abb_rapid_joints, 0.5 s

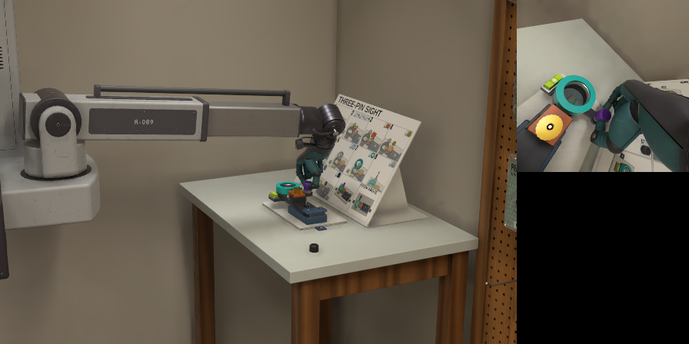R joints -3 84 228 32 -86 -97, 732 131 47, 4 -8 -100, -12 99 -9, 4, tips 17 30 104, 18 64 105, 7 32 70, -8 28 65, -17 31 56. Torso joints 704. Base. Camera -84 -1946 733, 30 91 -28, 95 -31 0
MoveAbsJ [-3.1,84.5,227.6,32.2,-86.1,-97.0], vmax, fine, tool0;
g_MoveTo 3.5;
Set_thumb [17.4,29.7,104.4];
Set_index [18.2,64.1,104.8];
Set_middle [6.9,32.4,69.7];
Set_ring [-8.2,28.2,64.8];
Set_little [-16.9,31.0,56.4];
Set_torso [704.3];
Set_base [0.0,0.0,0.0];

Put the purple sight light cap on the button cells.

MoveAbsJ [-3.2,84.0,228.8,32.3,-85.7,-97.1], vmax, fine, tool0;
g_MoveTo 5.6;
Set_thumb [17.6,28.3,104.5];
Set_index [17.9,66.1,105.0];
Set_middle [6.9,32.4,69.5];
Set_ring [-9.1,28.2,64.9];
Set_little [-16.2,31.0,56.8];
